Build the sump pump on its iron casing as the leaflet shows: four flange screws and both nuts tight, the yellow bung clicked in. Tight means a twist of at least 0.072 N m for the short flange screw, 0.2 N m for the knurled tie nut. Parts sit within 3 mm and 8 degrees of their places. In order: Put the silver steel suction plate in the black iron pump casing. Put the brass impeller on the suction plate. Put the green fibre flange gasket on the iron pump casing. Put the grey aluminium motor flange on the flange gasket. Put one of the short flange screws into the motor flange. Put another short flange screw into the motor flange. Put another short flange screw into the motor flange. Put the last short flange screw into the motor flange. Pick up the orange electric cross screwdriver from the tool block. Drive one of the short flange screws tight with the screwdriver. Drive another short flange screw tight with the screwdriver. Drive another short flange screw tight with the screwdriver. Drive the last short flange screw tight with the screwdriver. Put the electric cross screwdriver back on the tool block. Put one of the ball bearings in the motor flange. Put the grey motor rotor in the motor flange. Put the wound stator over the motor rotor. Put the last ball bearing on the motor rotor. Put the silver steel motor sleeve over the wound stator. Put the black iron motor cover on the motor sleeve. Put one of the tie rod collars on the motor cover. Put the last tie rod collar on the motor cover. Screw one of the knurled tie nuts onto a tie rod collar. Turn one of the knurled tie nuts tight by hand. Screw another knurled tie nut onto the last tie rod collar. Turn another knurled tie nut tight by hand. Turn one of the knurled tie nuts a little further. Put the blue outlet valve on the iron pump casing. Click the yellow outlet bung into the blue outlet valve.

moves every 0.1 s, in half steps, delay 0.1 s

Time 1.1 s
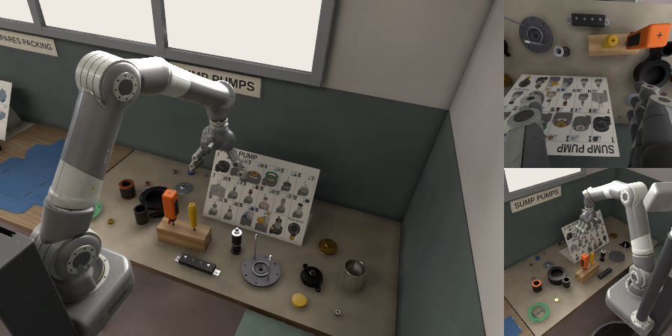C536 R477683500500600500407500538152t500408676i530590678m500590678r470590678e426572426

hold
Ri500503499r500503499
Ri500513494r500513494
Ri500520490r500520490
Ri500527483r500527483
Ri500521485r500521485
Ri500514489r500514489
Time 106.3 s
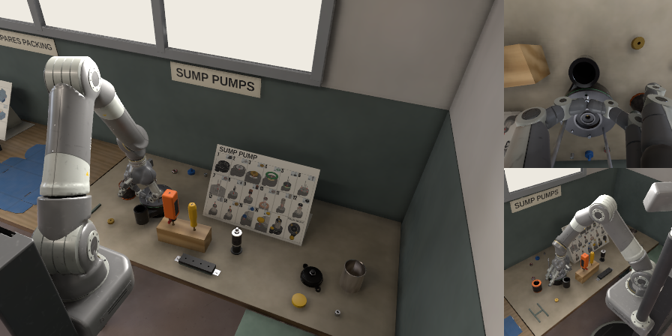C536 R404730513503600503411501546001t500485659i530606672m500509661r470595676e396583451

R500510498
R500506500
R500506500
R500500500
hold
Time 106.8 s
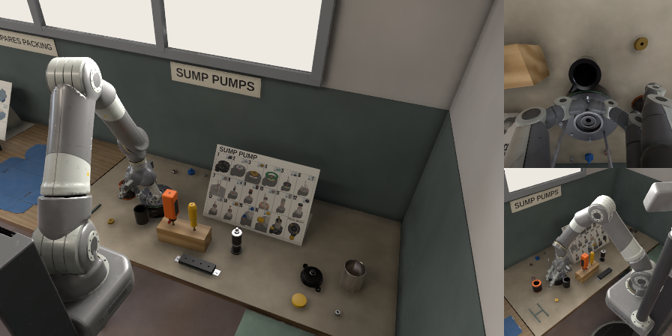C536 R404732513503600504411501546001t500485658i530606672m500510661r470595676e396584452

hold
hold
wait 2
R502494500
R502490502
R502490502
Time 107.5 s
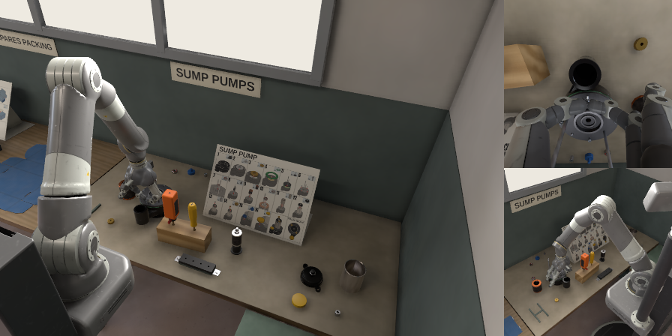C536 R404731513503600504411501545001t500485658i530606672m500510661r470595677e396583451

R502492500
R500494500
hold
hold
hold
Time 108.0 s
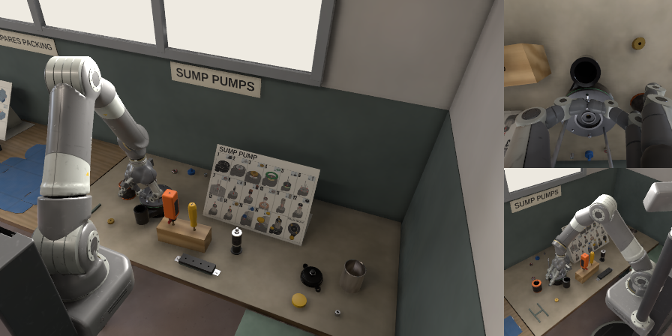C536 R404730514503600503411501545001t500485658i530606672m500510661r470595677e396582451

R502502502
R504506503502500500500
R502508502
R502508502
R500508500
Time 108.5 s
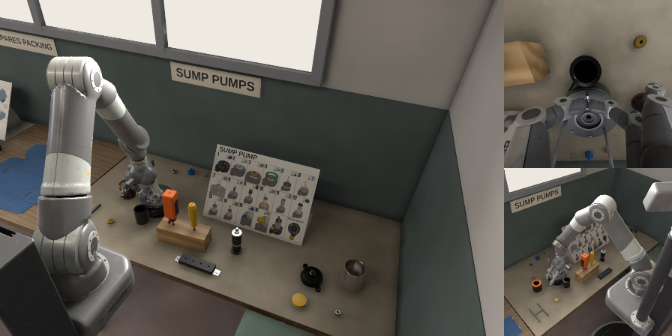C536 R405731514502600504411500546001t500485658i530606672m500510661r470595677e396583452

R500506500
R500500500
hold
hold
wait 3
R498492498
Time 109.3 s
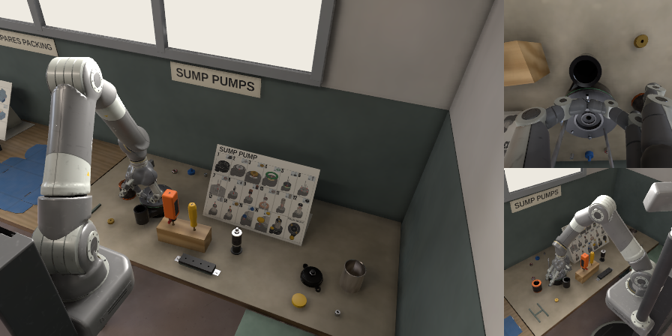C536 R405731514503600504411500546001t500485658i530606672m500510661r470595676e396583452

R497486495500502502500
R499490496
hold
hold
hold
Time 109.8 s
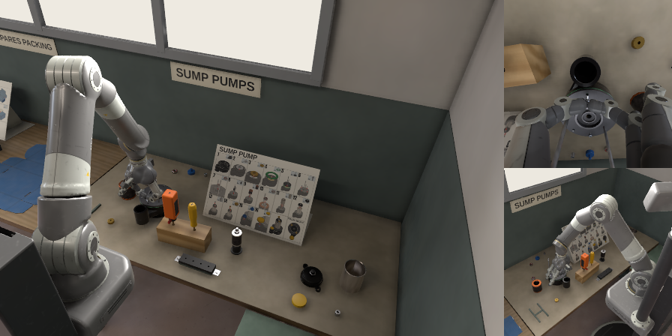C536 R404729514502600504411500546001t500485658i530606672m500510661r470595677e396582450

hold
R498502500
R498506498498498500500
R498508498
R498510498
R500510498
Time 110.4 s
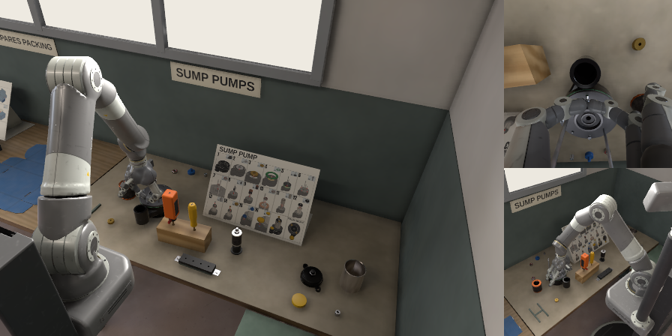C536 R404731513502600503411500546001t500485658i530606672m500510661r470595676e396583452

R500506500t500505497m500495498
R500504500
R500506500
R500500500
hold
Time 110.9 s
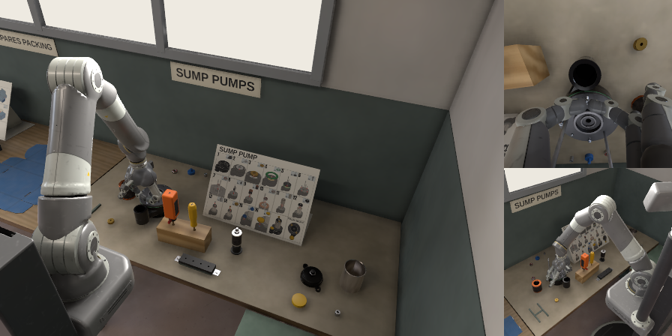C536 R404732513502600504411500546001t500486658i530606672m500510661r470595677e396583452

hold
hold
hold
hold
R502496500
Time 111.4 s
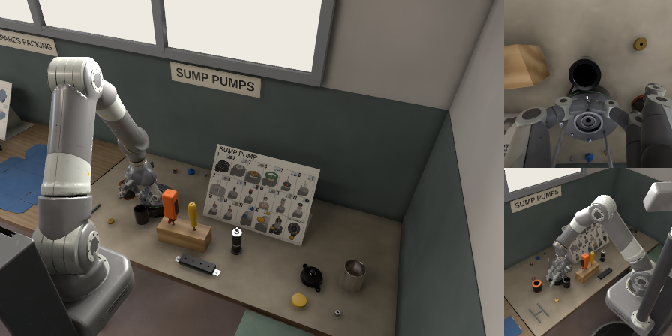C536 R404732513502600504411500546001t500486658i530606672m500510661r470595677e396583452

R502490502
R502488502m500493496
R502490502
hold
hold
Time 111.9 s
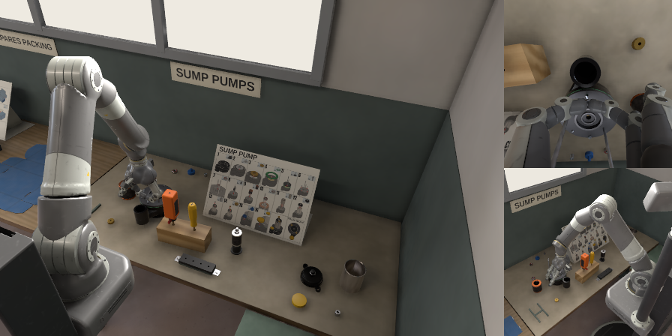C536 R404730514502600503411500546001t500486658i530606672m500510662r470595677e397582451

hold
R500500500502508500500
R500500498506514501500
R500498498509520504500
R500498498511524504500
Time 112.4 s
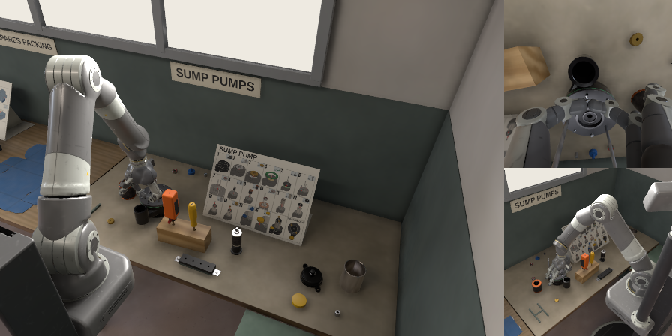C536 R404730514501600507416497554001t500486658i530606672m500510662r470595677e397581450

R500500498512526502500
R498500498512526500500
R498500498512524500500
R498500498510522500500
R500500498508518500500
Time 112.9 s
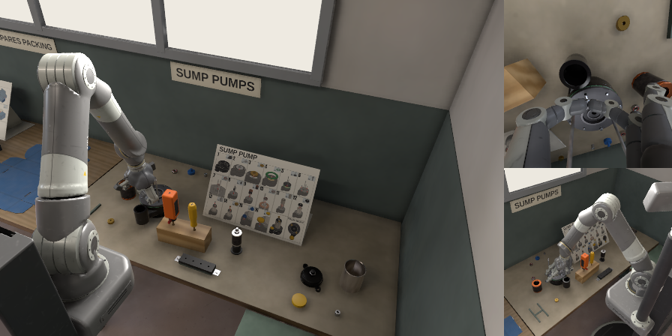C536 R404730513503598518431489572001t500486658i530606672m500510662r470595677e394579447

R500500498506512501500
hold
hold
hold
hold
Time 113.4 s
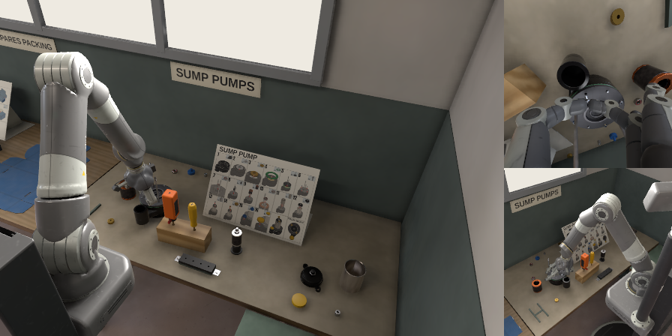C536 R404730513503598520435487575001t500486658i530606672m500510662r470595676e393579446

R500502500
R498506502498500498500
R498508502t500503498m500492495
R498510500
R500508500
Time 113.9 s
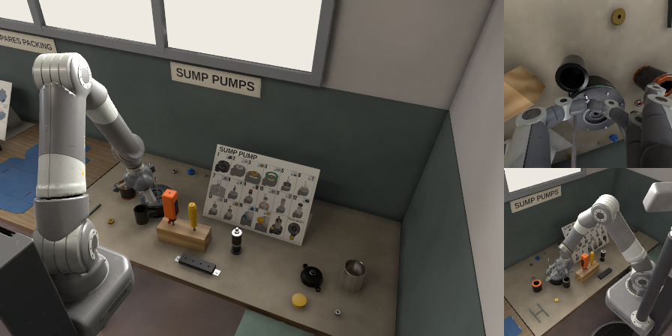C536 R404731513504598519435488575001t500486658i530606672m500510661r470595676e392580448

R500506500
R500504500
R502504500
R502506500
R502506500
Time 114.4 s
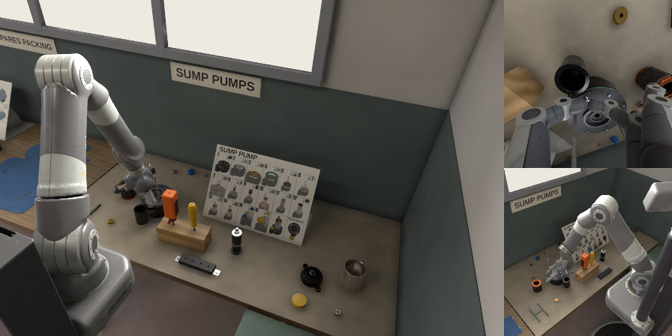C536 R404733513504598519435488575001t500486658i530606672m500510661r470595677e392581449

R502506498
R500506498
R500506500
hold
R500500500
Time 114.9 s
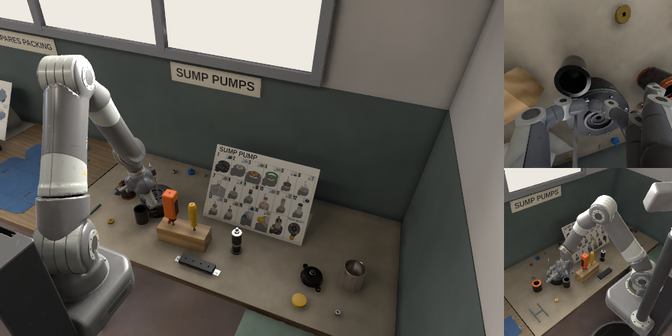C536 R404734513504598520435488575001t500485658i530606672m500510661r470595677e392582450

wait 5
Rt500503499m500495497
Rt500501500i500501500m500498499
Rt500499500m500501500
Rt500498500m500502500
Rt500496500i500500501m500504500
Rt500495500i500507496m500507500r500511494
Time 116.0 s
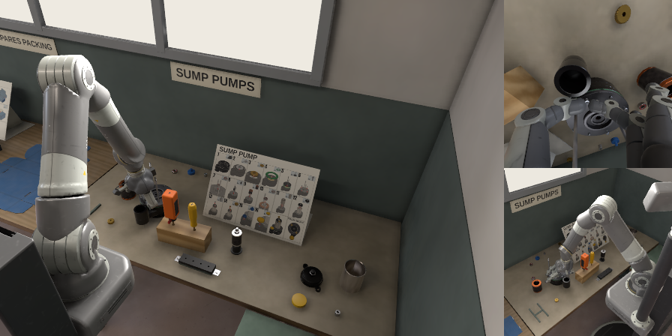C536 R404734513504598520435488575005t500484658i530607671m500512661r470595677e393582450

Rt500497500i500510492r500517491
Ri500509494r500519489
Ri500514489r500516489
Ri500511491m500500499r500511492
R500498500i500509492r500509492
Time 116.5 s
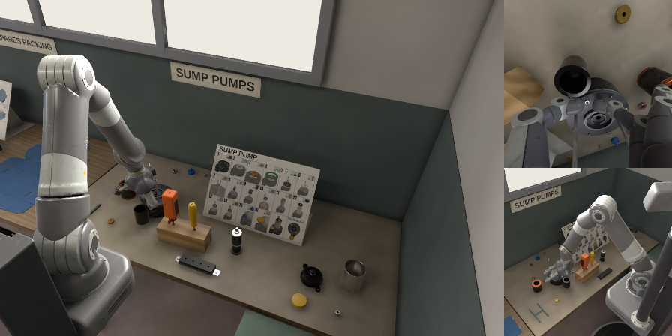C536 R404734513504598520435488575013t500481658i530620662m500517661r470619662e393582450

R500486500
R500474500i500503497r500505496
R500466500r500505496
R500462500
R500468500
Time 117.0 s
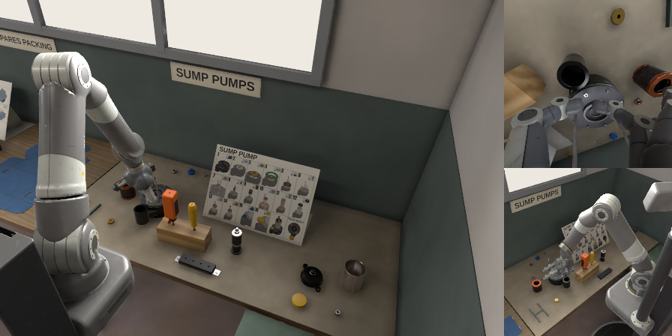C536 R404727513504598520435488575013t500481658i530624657m500517660r470624658e392578445

R500478500
hold
R500498500
hold
hold
Rt500497503i500499502m500503503r500500499
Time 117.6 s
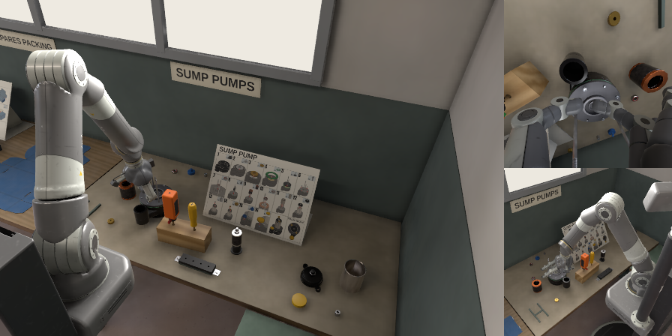C536 R404724513504598520435488575013t500481658i530624657m500517660r470623658e392576443

Rt500482514i500491508m500518514r500492506
Rt500459521i500478516m500545521r500482513
Rt500442516i500476516m500560515r500476514
Rt500447505i500477512m500552503r500482509
Rt500463497r500489504
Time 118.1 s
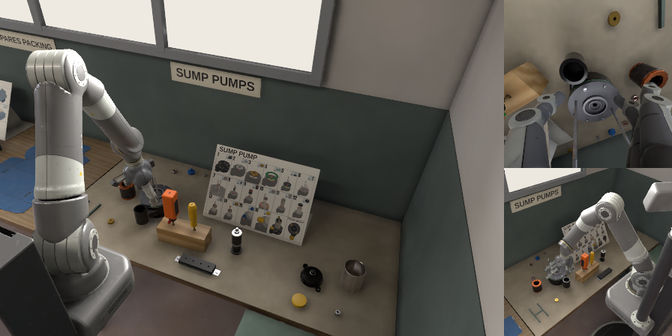C536 R404724513504598520435488575127t500427680i530597677m500577681r470596677e392576443

Rt500480496m500514497r500495502
hold
Rt500497499
R500496500t500508499i500492500m500491500r500491500
R500490500t500512500i500488500m500487500r500488500
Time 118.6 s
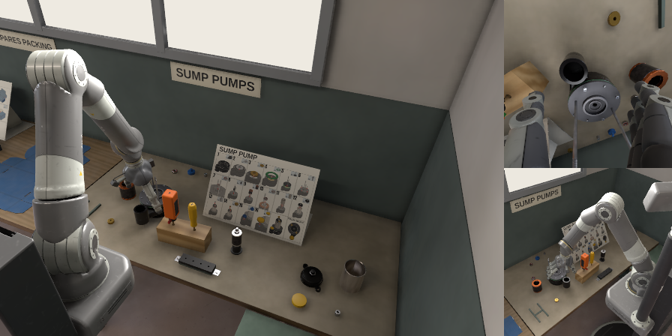C536 R404724513504598520435488575152t500410677i530588679m500588679r470588679e392576442

R500482498t500510499i500489499r500490499
R499476496500504500500t500508499i500490499m500490499r500491499
R499468494500508502500t500507499i500489499m500489499r500490499
R498460489498510502500t500507500i500488500m500489500r500489500
R501456484496514501500t500507500i500487500m500488500r500488500
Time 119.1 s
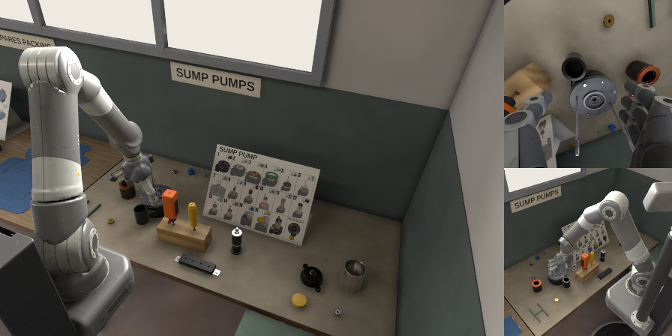C536 R404716512505598519439488579121t500425676i530568678m500568678r470570678e391572436

R502452480496518501500t500507499i500487500m500488500r500488500
R505450474496522501500t500508499i500487500m500488500r500488500
R509450473494524501500t500508499i500487500m500488500r500488500
R515452474494526501500t500509500i500487500m500488500r500488500
R523456474493530503500t500510500i500488500m500488500r500488500
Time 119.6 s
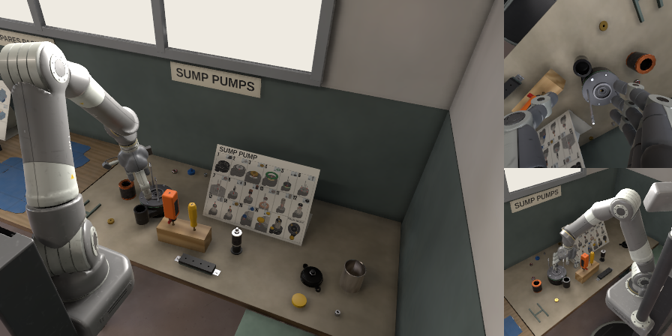C536 R406702505507599514458490590092t500435676i530549678m500550678r470551678e390567424

R530462473493532503500t500511500i500495500m500495500r500489500
R533464476493530503500t500511500i500496500m500495500r500495500
R536470474493530505500t500511500m500496500r500496500
R542474474495530505500t500512500
R546478474495528503500t500501500m500499500
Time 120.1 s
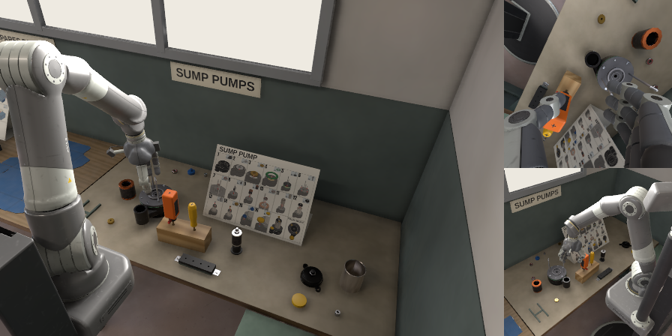C536 R416693497506600507487494599068t500451676i530541678m500542678r470541678e393564417

R546480472495528503500t500503500i500497500m500496500r500497500
R542484474495528503500t500501500i500500501m500499500r500499500
R540490473497526504500t500504500i500499500m500499500r500499500
R538492475497522504500i500501500m500501500r500501500
R533494476497520504500t500502500i500499500m500499500r500500499
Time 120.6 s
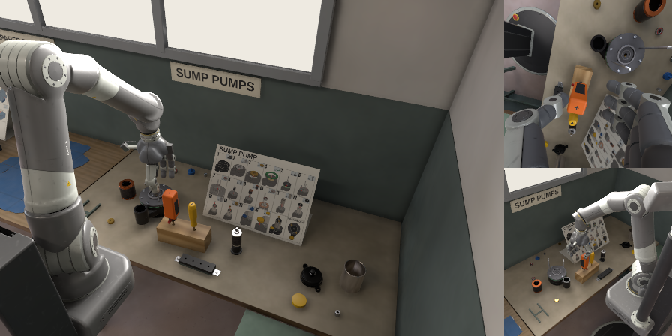C536 R428689490503600502512497599062t500454676i530540678m500540678r470540678e397563413

R529498479497518504500t500504500i500498500m500498500r500498500
R522500480497516504500t500501500i500499500m500500499r500501500
R517500485498512502500t500502500i500501500m500501500
R513500488500510502500
R507502493500508502500
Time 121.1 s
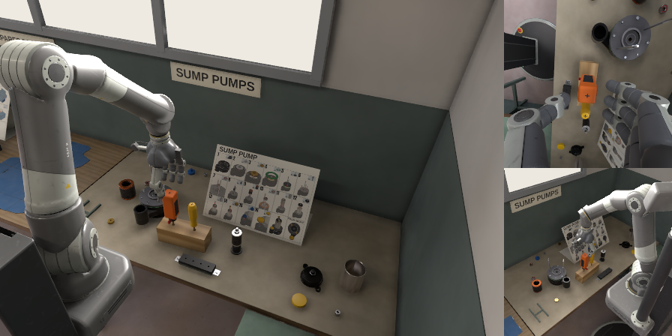C536 R433689485500600500526499596060t500456676i530540678m500540678r470540678e398562412

R503504496
R502506498498502500500
R500508500
R500508500
R500504500
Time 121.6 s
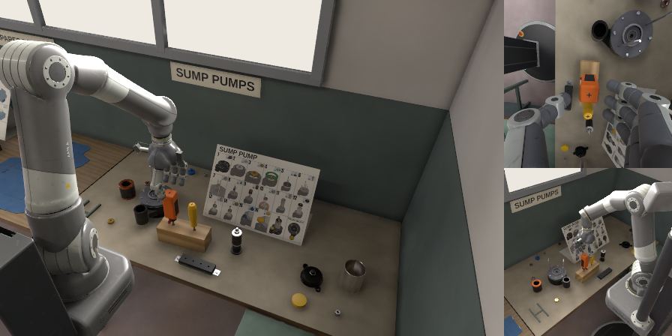C536 R434690485500600499529501596060t500457676i530540678m500540678r470540678e398563414

hold
hold
hold
R500516498502502500500
R501534496504504501500
R501554496e491510535
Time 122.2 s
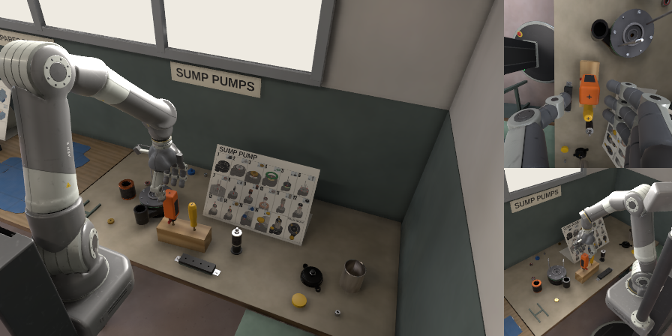C536 R434694484500600501530499595060t500457676i530540678m500540678r470540678e398563415

R500566498
R500564502
R500554500
R502538498
R500524500
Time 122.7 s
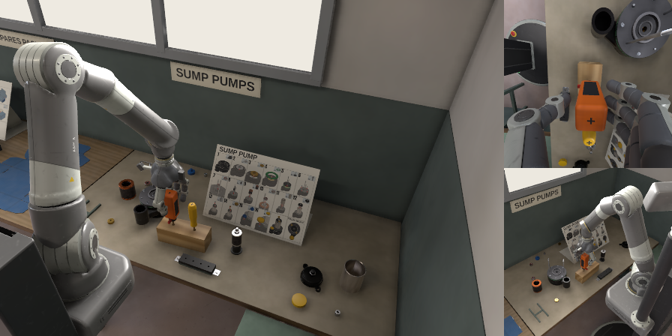C536 R434710484500600501530499595060t500457676i530540678m500540678r470540678e397568428

R500512500
hold
hold
hold
Rt500508500i500491500m500492500r500492500
Rt500512500i500488500m500488500r500488500
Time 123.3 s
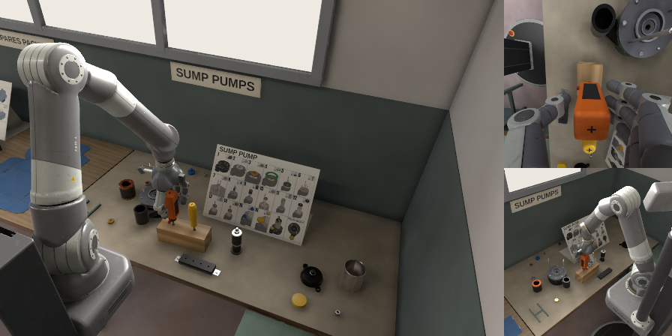C536 R434711484500600501530499595060t500457676i530540678m500540678r470540678e397568429

Rt500512500i500488500m500488500r500488500
Rt500512500i500488500m500497500r500488500
Rt500512500i500489500m500502500r500489500
Rt500507498i500498499m500494499r500498499
Rt500517493i500494497m500483496r500495497
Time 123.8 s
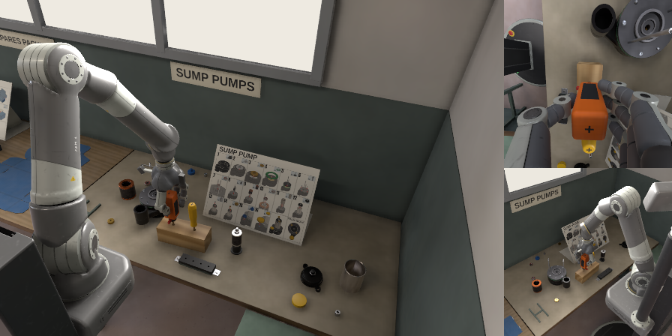C536 R434711484500600501530499595039t500472677i530524679m500534679r470523678e397568429

Rt500528486i500487494m500476493r500490495
Rr500489496
Rt500530486i500488496m500470491r500490497
Rt500528487i500493498m500467490r500494499
Ri500495499m500466490r500497500
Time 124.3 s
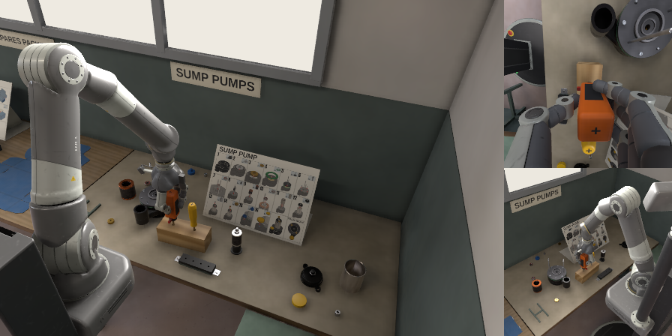C536 R434712484500600502530498595035t500477674i530515674m500535679r470514674e398568429

Rt500528487m500465489
hold
hold
R498496498
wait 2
R500496500
hold
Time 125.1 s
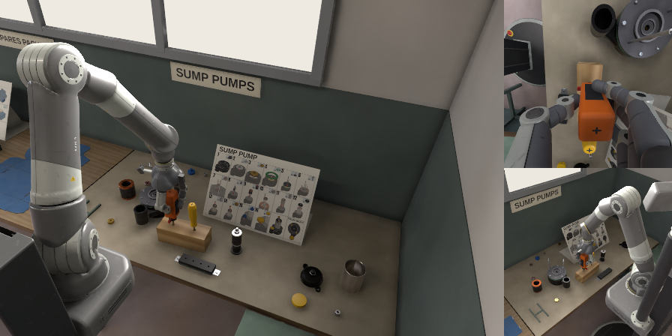C536 R434711484500600502530498595035t500477674i530515675m500535679r470514675e397568429

R500494498
R500482498
R498464498
R498448498i500497500m500464488r500499500
R500440498
R500438500498500500500
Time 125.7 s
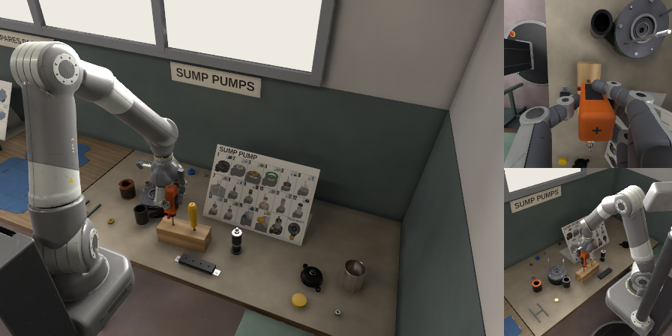C536 R434703484500600502530498595035t500477674i530515675m500535679r470514675e397565420

R500444502
R498460512
R498472528500500500500
R494472560
R487468587502500498500
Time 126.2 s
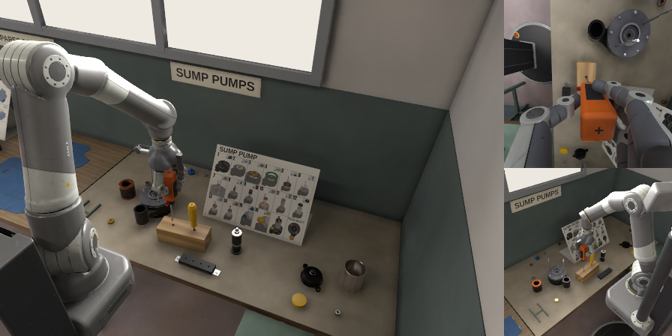C536 R434691489500600502530498595035t500477674i530515676m500536679r470514675e397564418

R477470604m500463487
R470472602504500499500
R464482587
R465494564504500499500r500500501
R473506544e480514527
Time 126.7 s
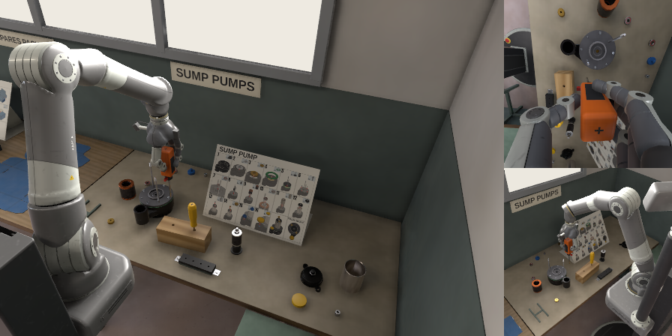C536 R426685514501600504530496595035t500478674i530515676m500536679r470514675e392570431

R483512525
R492508511
hold
R501496496502500500500t500526488m500462486r500499499
hold
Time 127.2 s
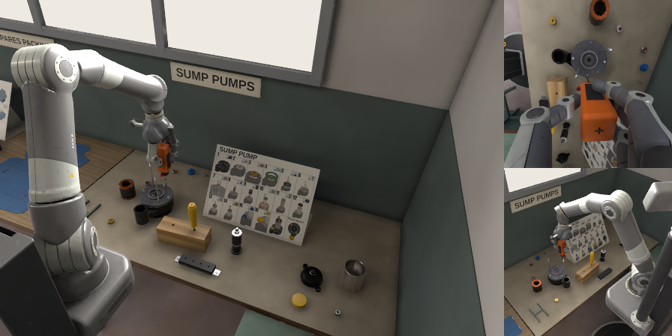C536 R423687520502600505530495595035t500478674i530515676m500536679r470514676e390571434

hold
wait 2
R500498500
R502500500
Rr500500501
hold
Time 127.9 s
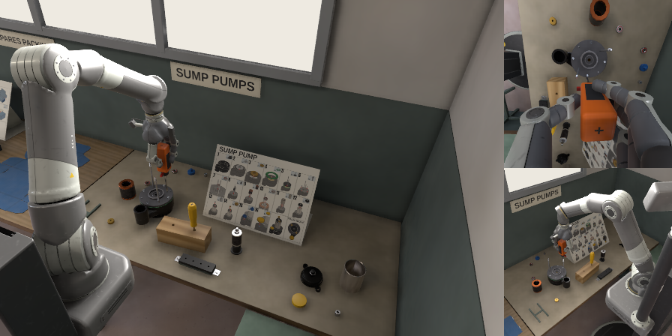C536 R423687519502600505530494595035t500478674i530515676m500536679r470514675e391571434

hold
R500500500
R498504500502500498500
R498508500i500498500m500461485
R498508498
